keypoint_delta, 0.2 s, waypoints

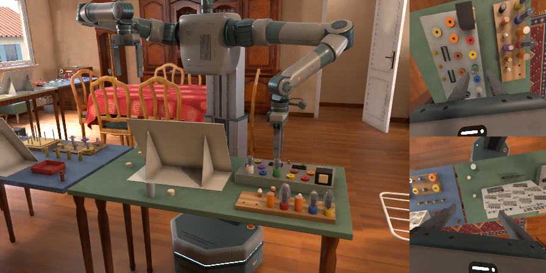R -337 158 1481, 0 100 0, 81 0 -58, 128. L 274 445 1219, 0 100 0, -38 0 -92, 50. Base. Camera 1394, -1 29 96, 100 2 0

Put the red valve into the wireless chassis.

R500500499 L496474449502501499500501500 B500500500
